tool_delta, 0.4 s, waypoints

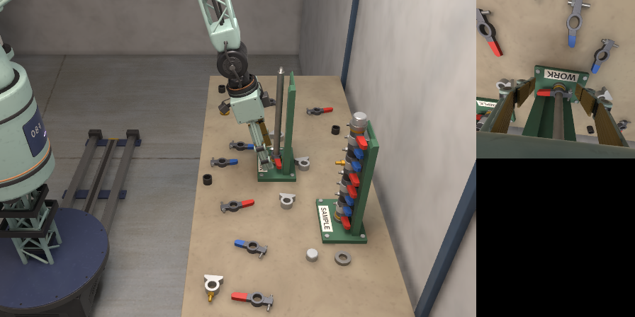R 83 911 1156, 30 95 -1, 1 0 100, 108. Base. Camera 977, 0 63 78, 100 1 0

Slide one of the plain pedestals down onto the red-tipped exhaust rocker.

R535480457497530485451 B500500500
